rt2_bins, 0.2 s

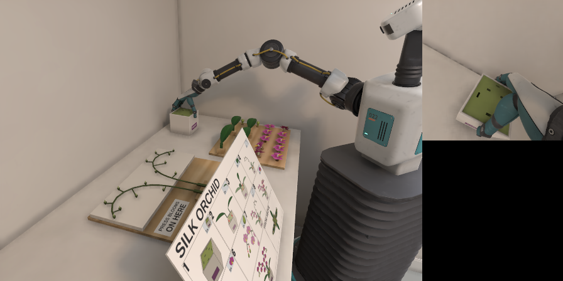R 577 -657 889, 12 13 -98, 76 -65 1, 96, tips 16 -15 121, 21 109 122, 4 105 126, -13 106 122, -28 107 100. Base. Camera 850 456 1333, -32 -83 -46, -94 35 2

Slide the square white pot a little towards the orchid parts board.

0 128 130 128 129 128 122 11 128 128 128 128 128 128 128 128 128 128 128 128 128 128 128 128 128 128
